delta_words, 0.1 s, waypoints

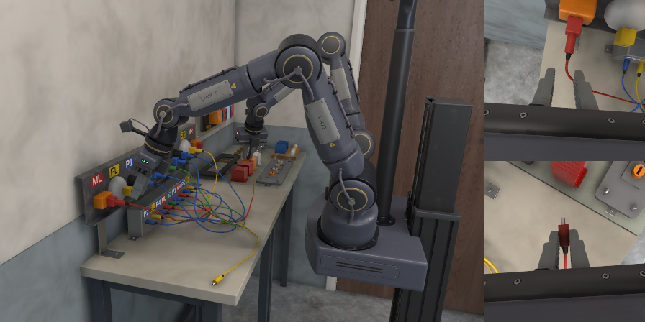R 34 422 1528, -13 91 38, 95 0 32, 13. L -247 369 968, -40 91 7, 16 0 99, 24. Base. Camera 571, 1 28 96, 100 -3 0

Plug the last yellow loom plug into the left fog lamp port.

R left 20 up 25 away 9 ccw 14 close 13 L right 51 down 17 near 16 ccw 13 B500500500
